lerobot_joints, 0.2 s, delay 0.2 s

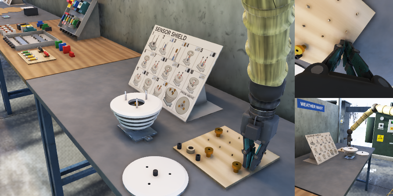R joints 129 64 2 89 -63 -41 11, 603 -731 34, 0 1 -100, -20 -98 0, 7. Torso joints 775. Camera -137 -812 555, 78 44 -43, 49 -87 0
{"j1.pos": 128.9, "j2.pos": 63.6, "j3.pos": 2.0, "j4.pos": 88.5, "j5.pos": -63.3, "j6.pos": -41.4, "j7.pos": 11.2, "grip.pos": 6, "t1.pos": 774.8}

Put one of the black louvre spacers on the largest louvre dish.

{"j1.pos": 129.4, "j2.pos": 63.4, "j3.pos": 1.6, "j4.pos": 88.9, "j5.pos": -63.6, "j6.pos": -41.4, "j7.pos": 11.6, "grip.pos": 0, "t1.pos": 774.7}
